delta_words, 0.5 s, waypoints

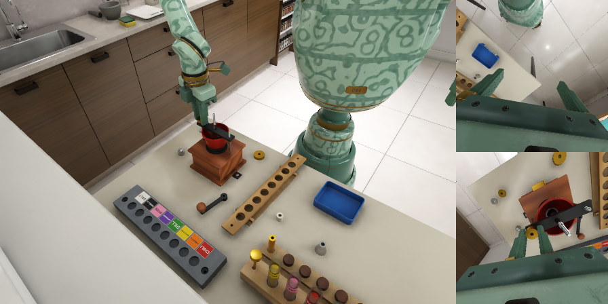R -98 489 651, 0 100 1, 62 1 -78, 23. L 519 347 492, 1 100 0, 99 -1 -13, 110. Base. Camera 654, -3 70 72, 100 4 0

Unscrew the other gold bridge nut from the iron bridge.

R up 4 tipnear 1 ccw 63 close 22 L right 0 tipaway 0 B500500500
